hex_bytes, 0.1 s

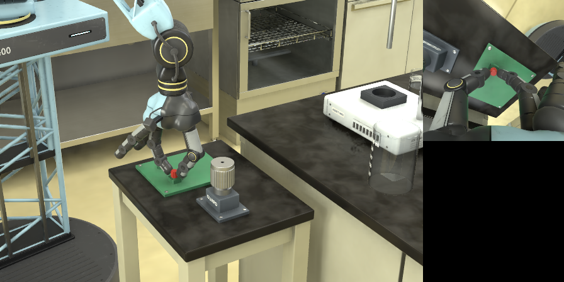R -83 728 1334, -1 100 0, -86 -1 51, 12, tips 0 -19 176, 30 124 157, 0 17 178, -30 119 162. Camera 763, 0 45 89, 100 1 0

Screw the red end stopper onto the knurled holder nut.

8008007D9800800800FFF80081B7FA8007EA80F8007DE7F38007CD82B
